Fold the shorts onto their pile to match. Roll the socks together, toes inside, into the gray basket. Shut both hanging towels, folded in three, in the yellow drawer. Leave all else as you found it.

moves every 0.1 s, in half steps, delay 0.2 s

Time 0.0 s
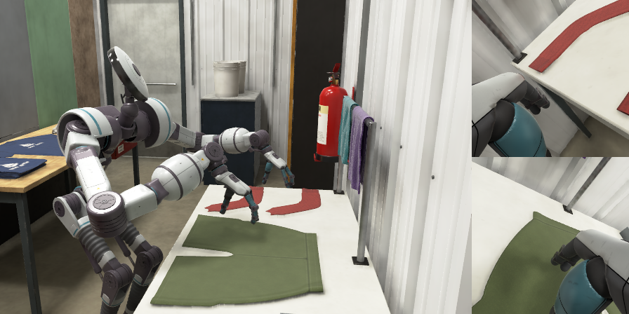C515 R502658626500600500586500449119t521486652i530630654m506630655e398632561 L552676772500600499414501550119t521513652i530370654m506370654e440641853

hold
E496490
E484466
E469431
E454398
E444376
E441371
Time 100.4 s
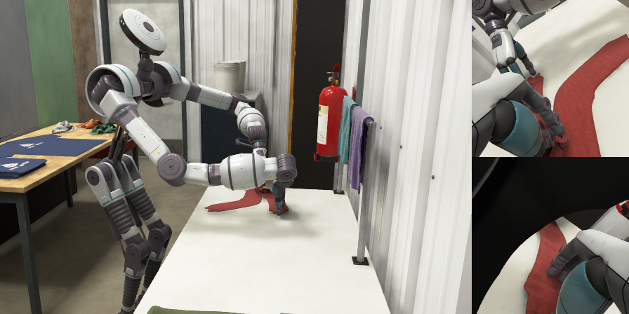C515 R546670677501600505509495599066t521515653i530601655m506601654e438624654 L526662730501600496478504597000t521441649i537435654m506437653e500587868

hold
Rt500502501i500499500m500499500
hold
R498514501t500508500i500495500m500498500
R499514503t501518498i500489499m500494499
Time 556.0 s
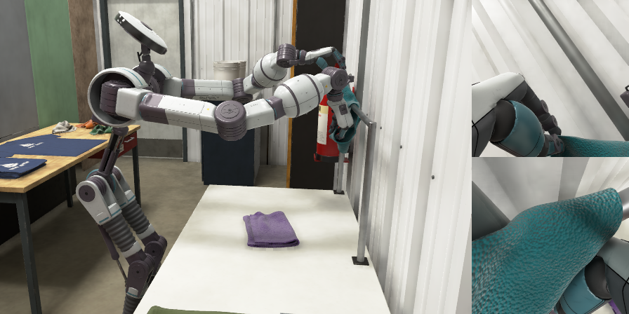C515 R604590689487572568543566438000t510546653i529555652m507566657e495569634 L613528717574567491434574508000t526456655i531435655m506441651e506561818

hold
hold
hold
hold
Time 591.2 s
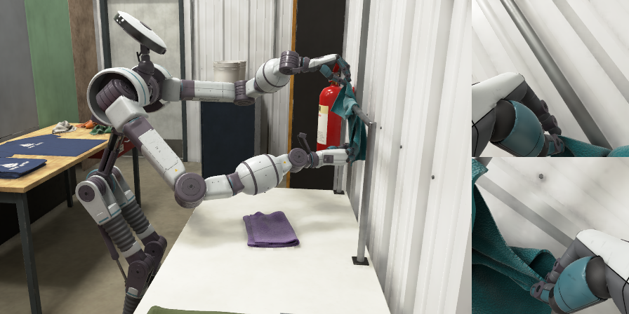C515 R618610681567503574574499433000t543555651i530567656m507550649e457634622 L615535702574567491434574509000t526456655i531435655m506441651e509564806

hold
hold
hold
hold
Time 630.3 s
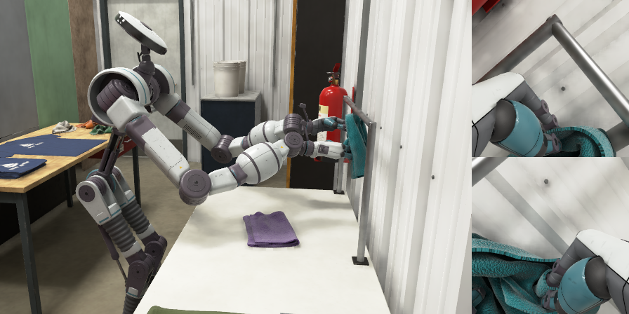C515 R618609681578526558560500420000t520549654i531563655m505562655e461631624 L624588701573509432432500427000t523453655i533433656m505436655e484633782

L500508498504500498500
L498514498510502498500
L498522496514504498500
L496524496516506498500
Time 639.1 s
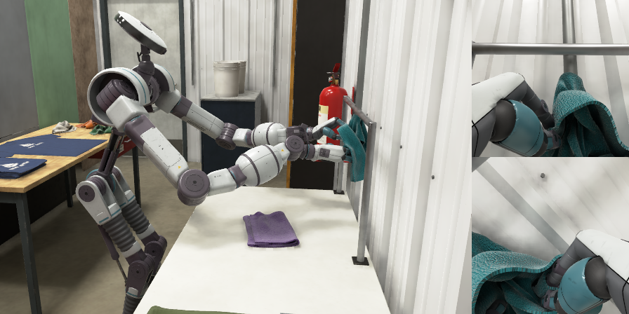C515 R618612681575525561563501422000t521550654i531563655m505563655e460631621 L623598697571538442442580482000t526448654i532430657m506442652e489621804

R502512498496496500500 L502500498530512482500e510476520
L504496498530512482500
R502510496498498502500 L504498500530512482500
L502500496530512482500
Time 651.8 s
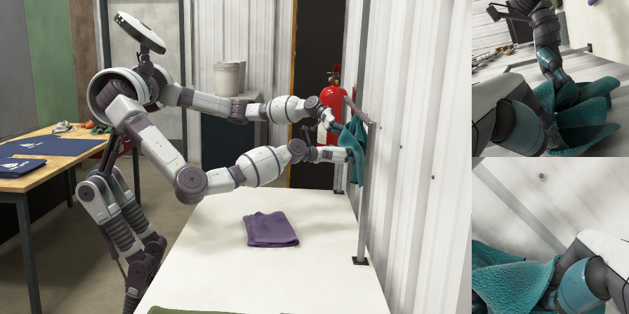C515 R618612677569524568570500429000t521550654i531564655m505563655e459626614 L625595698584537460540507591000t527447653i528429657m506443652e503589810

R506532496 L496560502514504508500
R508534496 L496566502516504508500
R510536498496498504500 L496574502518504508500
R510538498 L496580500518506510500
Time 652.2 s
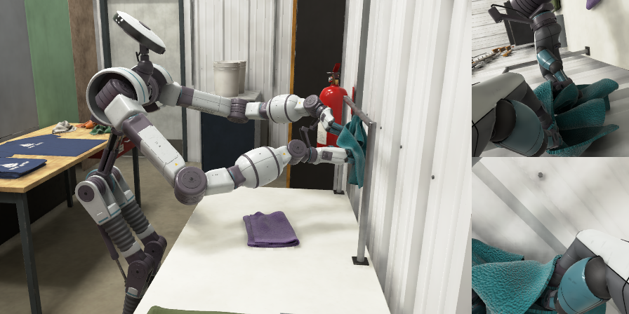C515 R617613677569524568570500429000t521550654i531563655m505563655e459627614 L623595698583539461541505591000t527447653i528429657m506443652e504588810

R510538496 L496582500518506510500
R510540496494500504500 L496586500518506510500
R514510498500500502500 L514514498500500502500
hold
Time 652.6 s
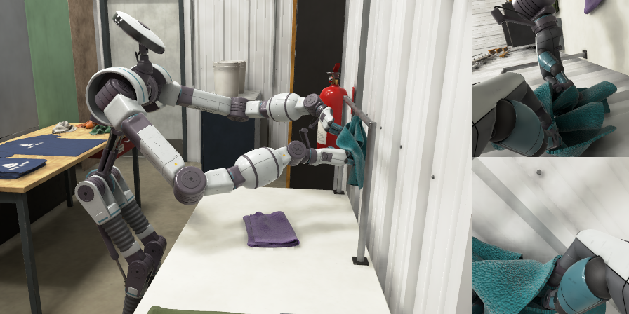C515 R617615677569524569571500429000t521550654i531564655m505563655e459627614 L622596698582542461541504591000t526447653i527428657m506443652e504586810

hold
hold
hold
Li499532486
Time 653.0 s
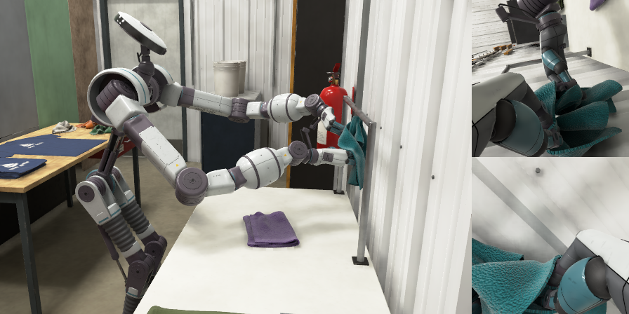C515 R618614677569523569571501429000t521550654i531564655m505562655e459627614 L624595697582541461540507591000t528447653i529429657m506443652e504587810

hold
hold
hold
hold
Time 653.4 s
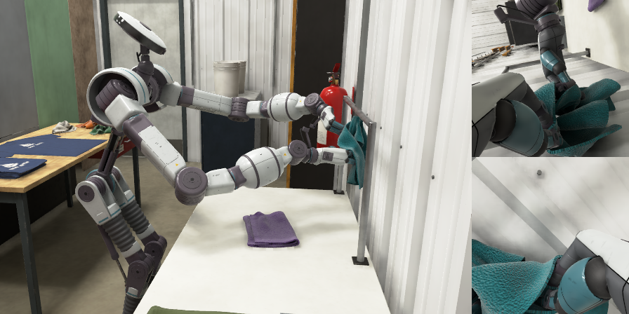C515 R618614677569524569571501429000t521550654i531564655m505562655e459627614 L624595697582541461541506591000t528447653i529429657m506443652e504586810

hold
hold
hold
hold
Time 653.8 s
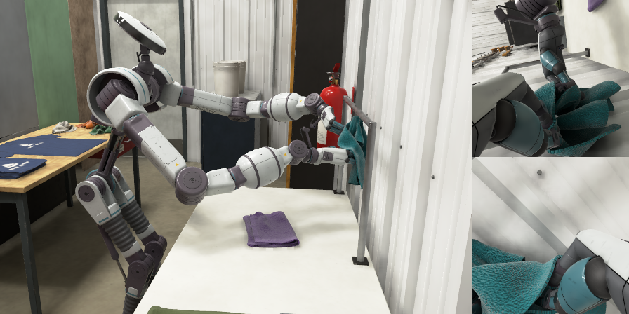C515 R618614677569524569571501429000t521550654i531564655m505562655e459627614 L624594697582541461541505591000t528447653i529429657m506443652e504586810

hold
hold
hold
hold
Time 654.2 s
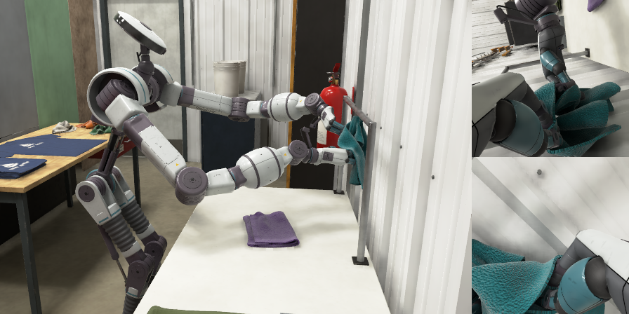C515 R618614677569524569571501429000t521550654i531564655m505562655e459627614 L624595697582541461541505591000t528447653i529429657m506443652e504586810

hold
hold
hold
hold
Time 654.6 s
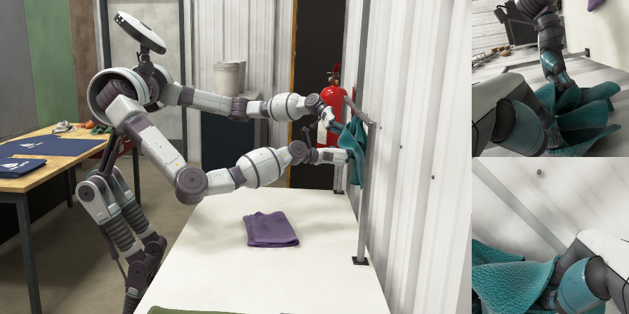C515 R618614677569524569571501429000t521550654i531564655m505562655e459627614 L624595697582541461541505591000t528447653i529429657m506443652e504586810

hold
hold
hold
hold
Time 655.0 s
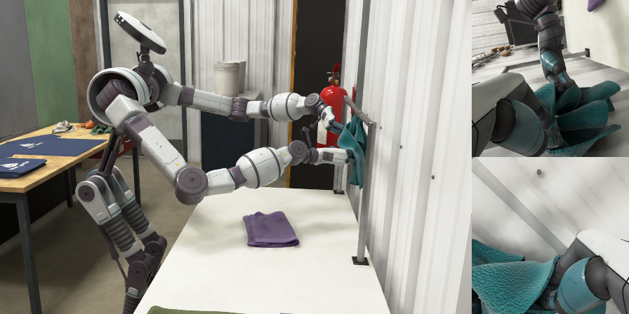C515 R618614677569524569571501429000t521550654i531564655m505562655e459627614 L624595697582541461541505591000t528447653i529429657m506443652e504586810

R504520498 L502530500506502502500
R504522498 L500534500508502502500
R504526498496500502500 L498540500510502502500
R506528498494500502500 L498544500510502502500
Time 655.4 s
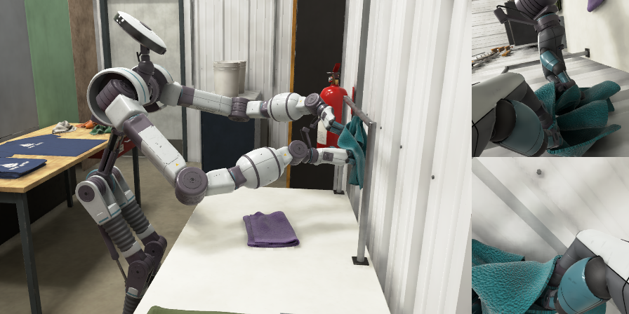C515 R618614677569523569571501429000t521550654i531564655m505562655e459627614 L624595698582541461541505591000t528447653i529429657m506443652e504586810

R506530498 L498550500512504502500
R508534498 L496554500512504502500
R508534498494500504500 L496558500512504504500
R508534498 L498560500512504504500
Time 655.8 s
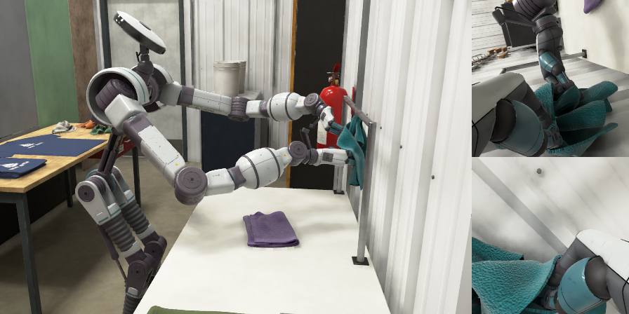C515 R618615677569524568571500429000t521550654i531564655m505562655e459627615 L623595698582542461542502591000t527447653i528429657m506443651e504586810

R508532496
hold
L500558500
hold
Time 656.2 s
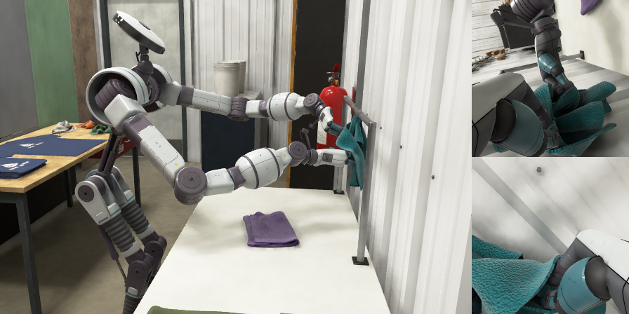C515 R618615677569525568571500429000t521550654i531564655m505562655e459627615 L622596698582541461542501591000t526447653i527428657m506444651e504586810

hold
hold
R510536496 L502564500
R510540496 L502572500
R510544496 L500578500
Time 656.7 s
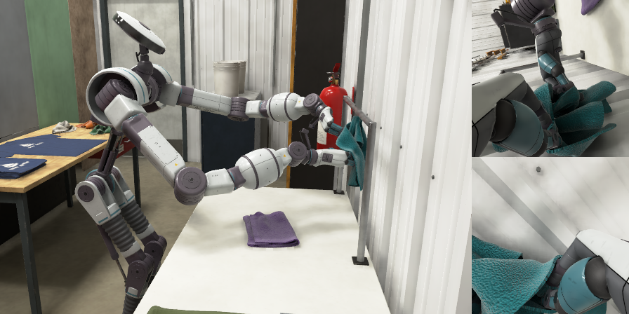C515 R618616677569525568571500429000t521551653i531564655m505562655e459627615 L622596698582541461542501591000t526447653i526428657m506444651e504586810

R510546496e494504498 L500582500
Rt504535484e494502498 L500582500514504506500
R514512498500500502500 L514512498500500502500
hold
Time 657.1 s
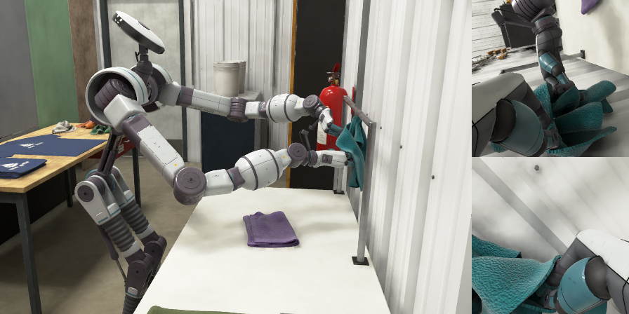C515 R617617677569525568571500429000t522551654i532564655m505562655e459628615 L622597698583541461542502591000t526447653i526428657m506444651e504587810

hold
hold
hold
hold
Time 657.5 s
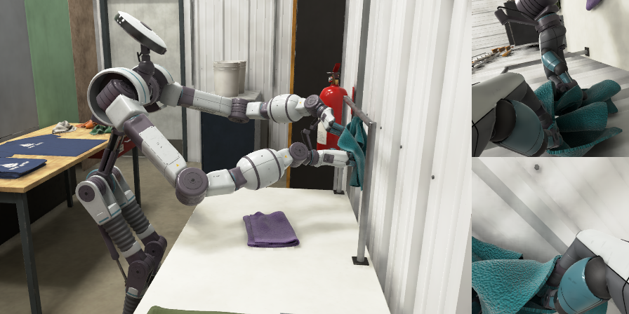C515 R619616677569524569571501429000t521551654i531564655m505562655e459628615 L624596698583540461541505591000t528447653i528429657m506443651e504587810

hold
hold
hold
hold
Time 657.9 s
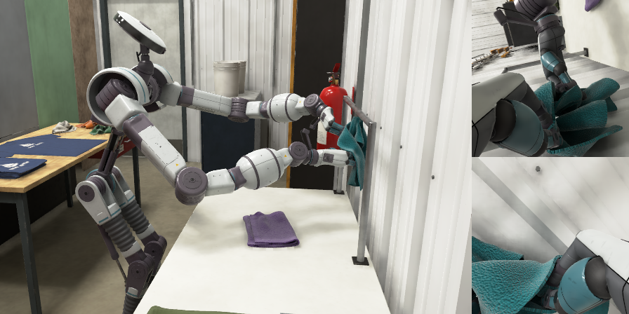C515 R619615677569524569571501429000t521551654i531564655m505562655e459627615 L624595698583540461541504591000t528447653i528429657m506443651e504587810

hold
hold
hold
hold
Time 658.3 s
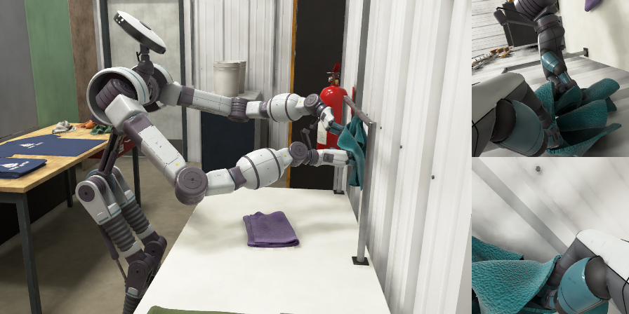C515 R619615677569524569571500429000t521551654i531564655m505562655e459627615 L624595698583540461541504591000t528447653i528429657m506443651e504587810

hold
hold
hold
hold
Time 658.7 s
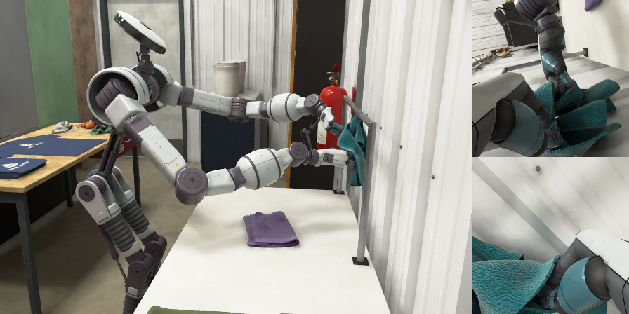C515 R619615677569524569571501429000t521551654i531564655m505562655e459627615 L624595698583540461541504591000t528447653i528429657m506443651e504587810

hold
hold
hold
hold
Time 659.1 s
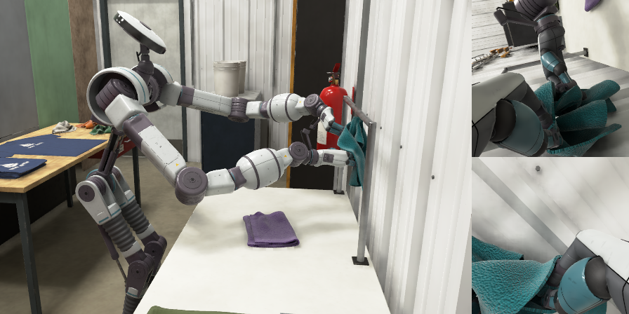C515 R619615677569524569571501429000t521551654i531564655m505562655e459627615 L624595698583540461541504591000t528447653i528429657m506443651e504587810

hold
hold
hold
hold
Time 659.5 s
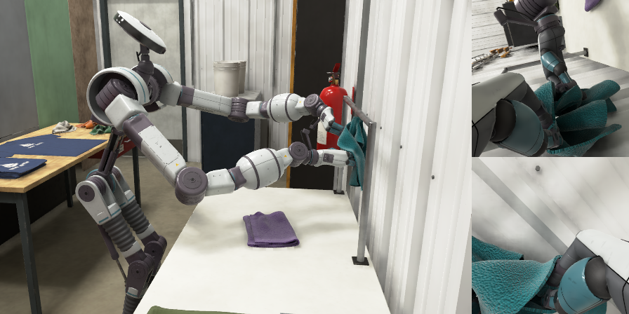C515 R619615677569524569571501429000t521551654i531564655m505562655e459627615 L624595698583540461541504591000t528447653i528429657m506443651e504587810

hold
hold
R504522498 L502530498506502502500
R504524496 L502532498
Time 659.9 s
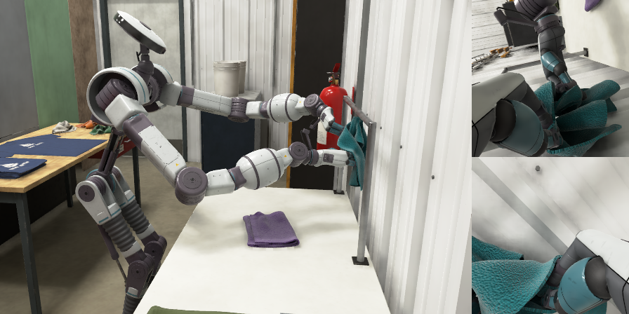C515 R619615677569524569571501429000t521551654i531564655m505562655e459627615 L624595698583540461541504591000t528447653i528429657m506443651e504587810

R504526496496500502500 L500536500508502502500
R506528496 L500540500510502504500
R506530496 L500544500510502504500
R506532496496500504500 L500548500510502504500
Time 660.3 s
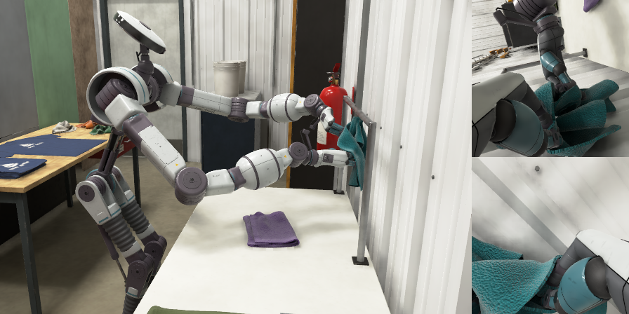C515 R618616677569524569571500429000t521551654i531564655m505562655e459627615 L623596698583540461542503591000t528447653i528429657m506443651e504587810

R506534496494500504500 L498552500512502504500
R506534496 L498554498512504506500
R506536496 L500558498512504506500
R508536496 L500560500
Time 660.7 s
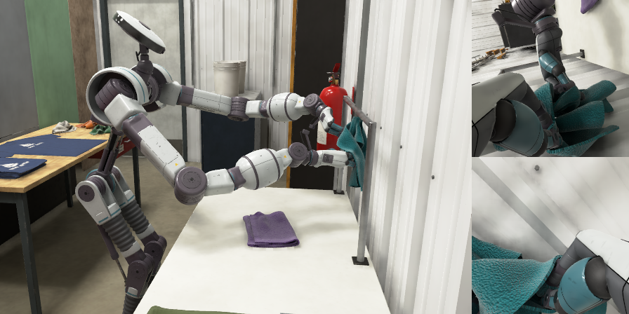C515 R618616677569525568571500429000t521551654i531564655m505562655e459627615 L623596698583541462542501591000t527447653i527429657m506444651e504586810

hold
hold
hold
L502558498
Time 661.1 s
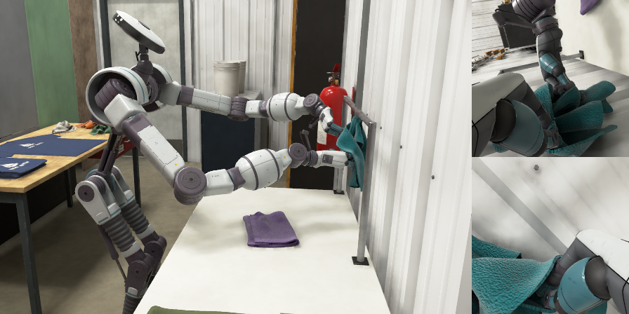C515 R618617677569524568571500429000t521551654i532564655m505562655e459628615 L622597698582542462542501591000t527447653i526428657m506444651e504586810

hold
R510538494 L502562500
R508540494494500504500 L502566500
R508542496 L502568500
hold
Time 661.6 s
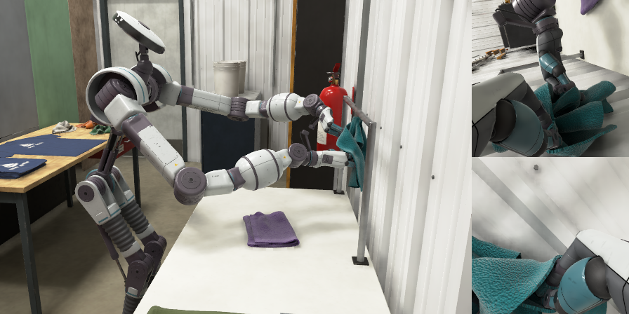C515 R618617677569524568571500429000t522551654i532564655m505562655e459628615 L622597698583541462542501591000t526447653i526428657m506444651e504586810

hold
hold
hold
hold
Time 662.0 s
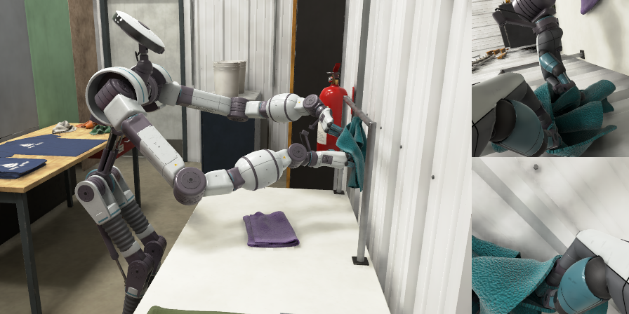C515 R618617677569525568571500429000t522551654i532564655m505562655e459628616 L622597698583541461542502591000t526447653i526428657m506444651e504586810

R510542494 L502568500
hold
hold
hold
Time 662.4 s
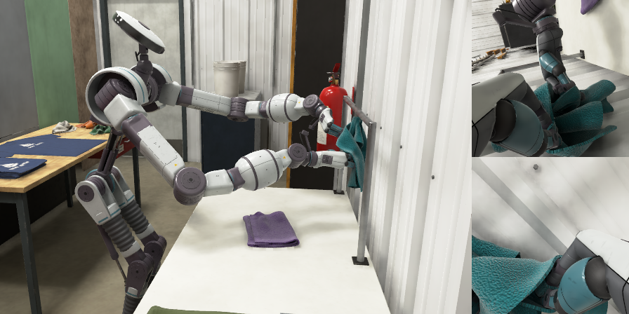C515 R618617677569525568571500429000t522551654i532564655m505562655e459628616 L622597698583541461542502591000t526447653i526428657m506444651e504586810

hold
hold
R510542496
hold
hold
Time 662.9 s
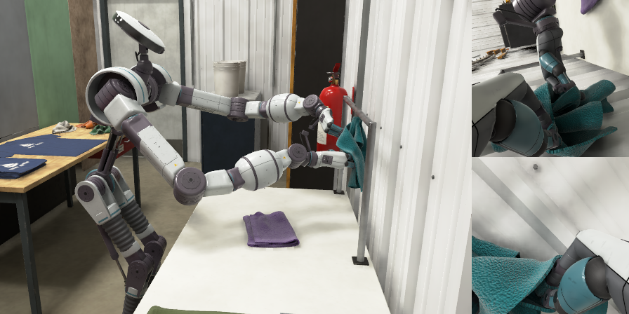C515 R618617677569525568571500429000t522551654i532564655m505562655e459628616 L622597698583541461542502591000t526447653i526428657m506444651e504587810

hold
L502568498
hold
hold
hold
hold
hold
hold
hold
hold
R510542494t503536483
hold
hold
R510540496
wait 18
L500556500
L500544500
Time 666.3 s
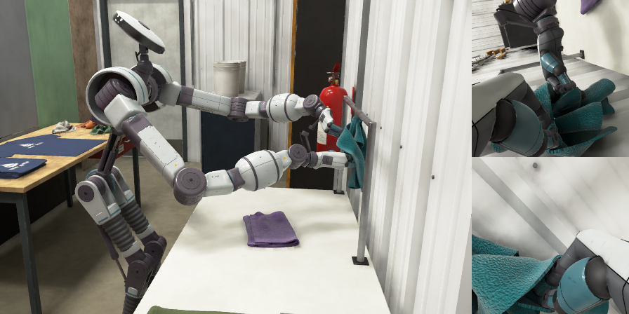C515 R618618677569525568571500429000t525549654i531564655m505559653e459628616 L622597697583541461542502591000t526447653i526428657m506444651e504586810

L502530498
R508534496 L502522498
R506524496 L502522498
R506514496 L502528498
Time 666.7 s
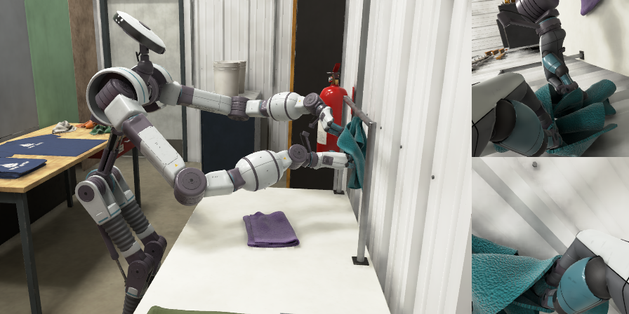C515 R618618677568525568571500429000t525549654i531564655m505559653e459628616 L622596697582542462542501591000t527447653i527429657m506444651e504585810

R506506496 L502540498
R506502498 L502550500
R504506498 L502558502
L500564502
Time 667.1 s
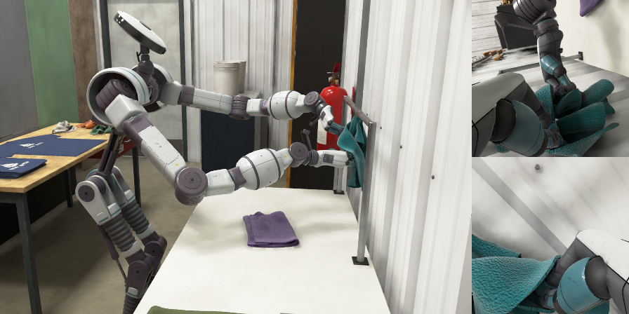C515 R618616677568526568571500429000t525549654i531564655m505559653e459627615 L622595697582543462542499591000t527447653i528429657m506444651e505583810

L498570500
L498574500
R508524500 L498574500
R508530500 L498574500
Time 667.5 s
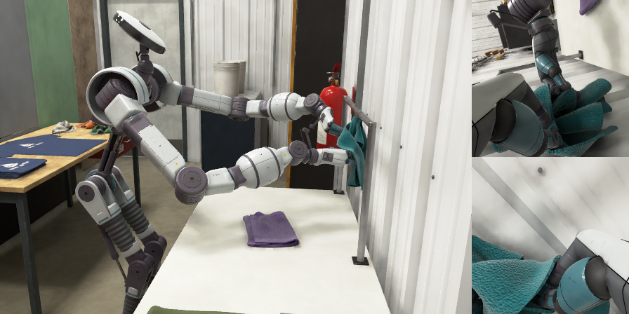C515 R618615677568527568571499429000t525549654i531564655m505559653e459626614 L623597697582542462542501591000t527447653i527429657m506444651e504585810

R508536498
R510538496e496510502
R510540496e496510502
R510540498e496510502
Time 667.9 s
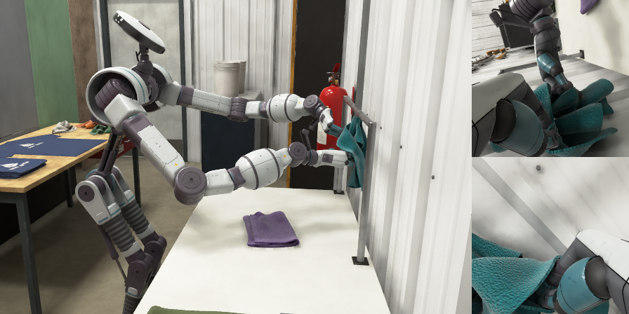C515 R618617677568526568571499429000t525549654i531564655m505559653e459627615 L623597697583541461542502591000t526447653i526428657m506444651e504587810

R510540498e494508502
R510540496e494508502
Re494506502
hold
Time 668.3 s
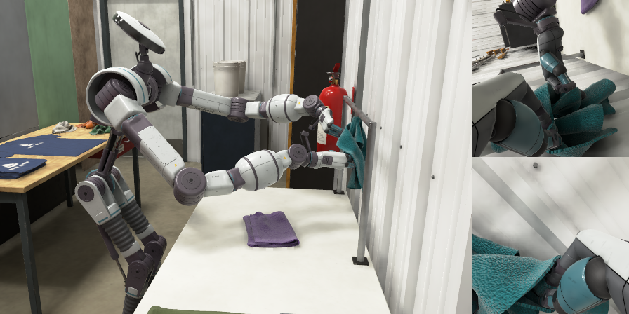C515 R618618677568525568571499429000t525549654i531564655m505559653e459628615 L622597698583541461542502591000t526447653i526428657m506444651e504587810

L502570500
hold
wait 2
R510538496 L502556498
R510540496 L502544498
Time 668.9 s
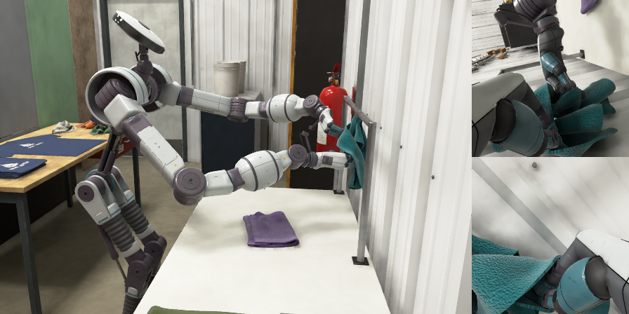C515 R618618677569525568571500429000t525549654i531564655m505558653e459628616 L622597698583541461542502591000t526447653i526428657m506444651e504587810

L502530498
R508534496 L502520498
R506524496 L502522498
R506516496 L502530498
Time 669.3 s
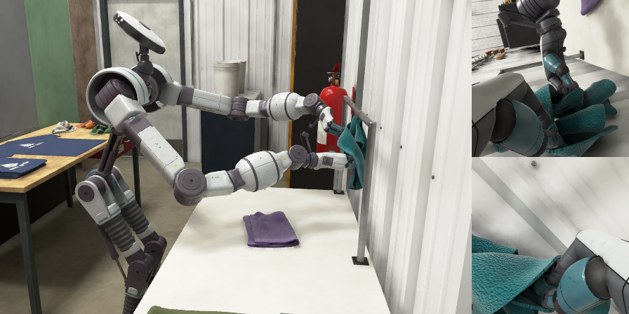C515 R618619677568525568571500429000t526549654i531564655m505558653e458629616 L622596697582542462542501591000t527447653i527429657m506444651e504585810

R506508496 L502540500
R506502498e504490492 L502550500
R504506498e502494492 L500558500
Re500498496 L500564500
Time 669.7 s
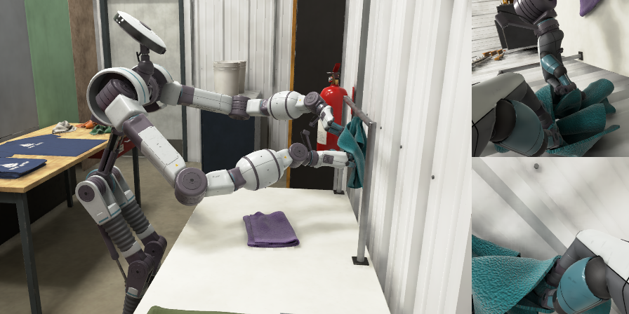C515 R618617677568526568571500429000t525549654i531564655m505558653e459628615 L622595697582543462542500591000t527447653i528429657m506444651e505584810

L498570500
L498574502
R508524498 L498574500
R510530498 L500574500
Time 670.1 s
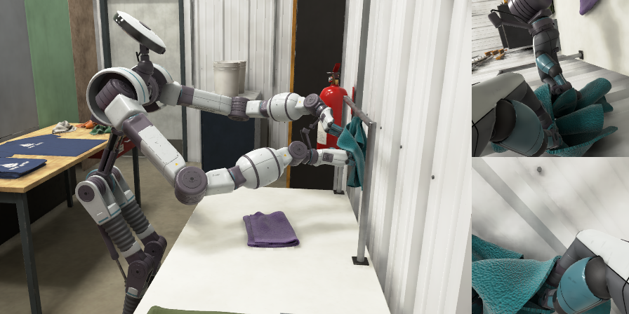C515 R618616677568527568571499429000t525549654i531564655m505558653e459627614 L623597697582542462542501591000t527447653i526429657m506444651e504586810

R510536498 L500574500512504506500
R510538498
R508540498
R510542498
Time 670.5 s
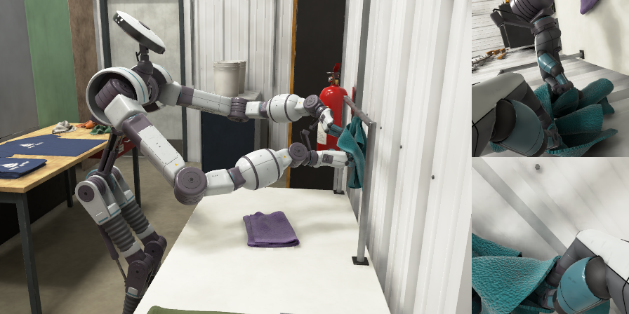C515 R618617677568526568571499429000t525549654i531564655m505558653e459627615 L623597697582541461542502591000t526447653i526428657m506444651e504587810

R510542496 L500572500
R510540496
hold
hold
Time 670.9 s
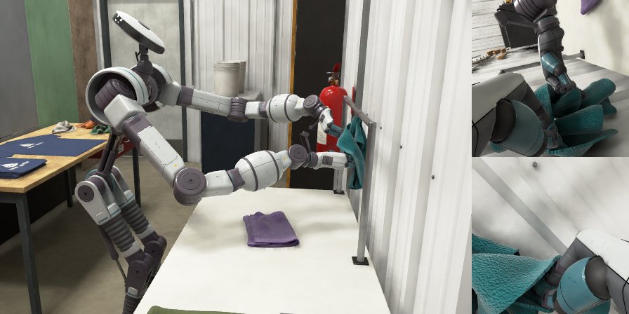C515 R618619677568525568571499429000t525549654i531564655m505558653e459629616 L622597698583541461542502591000t526447653i526428657m506444651e504587809

hold
R510538496 L502558500
R510540496 L502544498
L502530498
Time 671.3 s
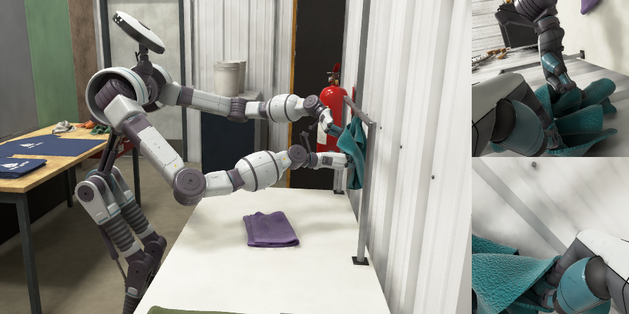C515 R618619677569525568571500429000t526549654i531564655m505558653e458629616 L622597698583541461542502591000t526447653i526428657m506444651e504587810

R510536496 L502522498
R508526496e498496494 L502522498
R506516496e500492492 L502530498
R506506496e500490492 L504540498
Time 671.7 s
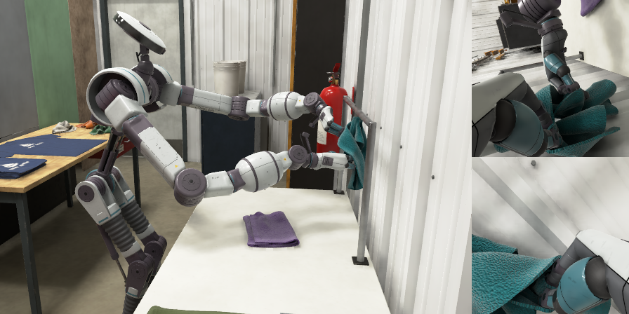C515 R618619677568525569571500429000t526549654i531564655m505558653e458629616 L622595698582543462542500591000t527447653i527429657m506443651e504585810

R506502498e502492494 L502550500
R506506498e500496496 L500558500
Re498500498 L500566502
L500570500
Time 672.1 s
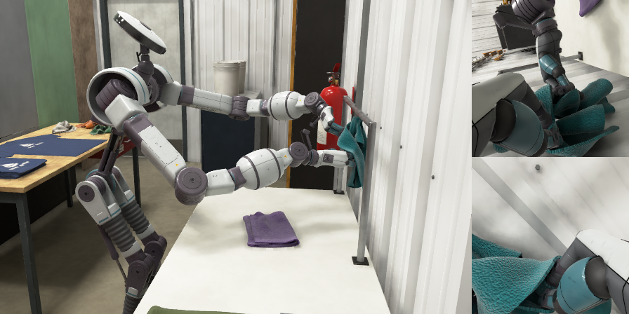C515 R618616677568526568571500429000t525549654i531564656m505558653e459627615 L623596697582543462542500591000t527447653i527429657m506444651e505584810

R506518498 L498574500
R508524498 L498574500
R508532498 L498576502
R508536498
